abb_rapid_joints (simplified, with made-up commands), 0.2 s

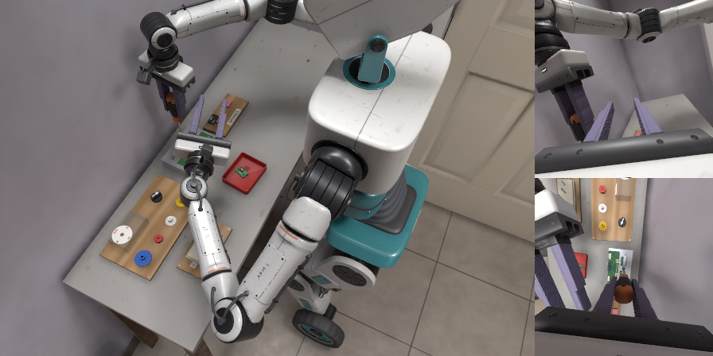R joints 98 -11 -88 49 93 -94 -27, 527 84 986, 5 0 -100, 100 -6 5, 33. L joints 12 52 -32 122 -47 25 -91, 431 45 1018, 37 -93 5, -91 -37 -20, 47. Torso joints 347. Base. Camera -59 656 1887, 25 -47 -85, -88 -47 -1
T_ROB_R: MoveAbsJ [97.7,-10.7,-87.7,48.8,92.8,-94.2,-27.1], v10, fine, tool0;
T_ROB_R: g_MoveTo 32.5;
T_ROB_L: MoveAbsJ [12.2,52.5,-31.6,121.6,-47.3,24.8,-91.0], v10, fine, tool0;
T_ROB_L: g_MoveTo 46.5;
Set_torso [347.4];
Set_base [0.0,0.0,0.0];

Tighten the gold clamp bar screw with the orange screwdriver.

T_ROB_R: MoveAbsJ [97.3,-10.9,-87.5,48.4,92.5,-94.3,-16.4], v10, fine, tool0;
T_ROB_R: g_MoveTo 0.4;
T_ROB_L: MoveAbsJ [12.3,52.4,-31.6,121.5,-47.3,24.8,-90.9], v10, fine, tool0;
